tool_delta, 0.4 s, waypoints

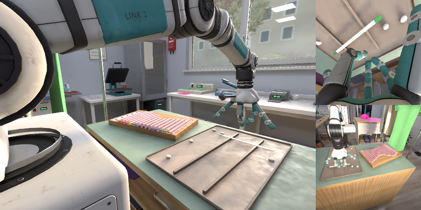R 366 221 643, 4 100 -4, 76 0 65, 16, tips 0 -16 147, 113 -36 129, 10 13 146, -10 13 147, -111 -36 131. Base. Camera 299, 0 21 98, 100 2 0

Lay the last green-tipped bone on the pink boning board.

R480447541500500500501t500500500i500500501m500500500r500500500l498499497 B500500500
